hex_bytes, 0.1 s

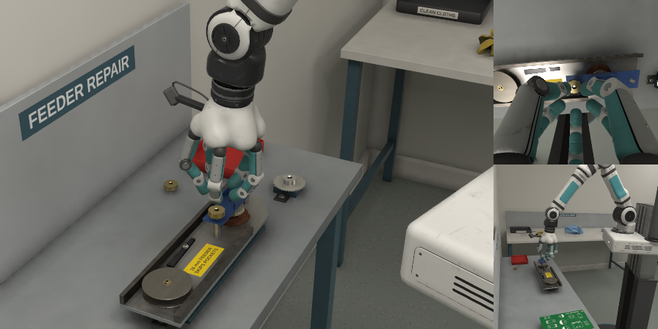R -28 600 975, -10 99 6, 99 9 11, 30, tips 0 -24 147, 22 -7 146, 14 18 147, -13 19 147, -22 -7 146. Base. Camera 725, 1 50 87, 100 -2 0

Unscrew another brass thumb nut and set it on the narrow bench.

7FD7EF8667A47D492BCD4800800800800800800800800800800800800800800800800800800
